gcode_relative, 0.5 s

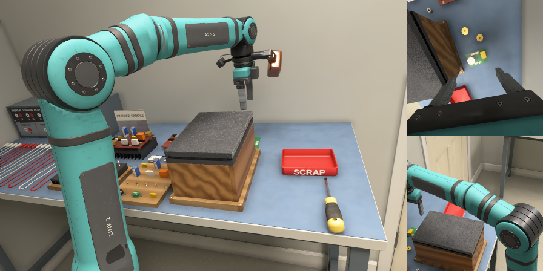R 652 -213 168, -1 0 -100, 100 -3 -1, 90. Camera -232 -413 476, 84 36 -42, 33 -93 -15

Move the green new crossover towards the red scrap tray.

G91 G1 X0.3 Y-0.7 Z-59.1 A-0.1 B-0.2 C2.1 S90.4
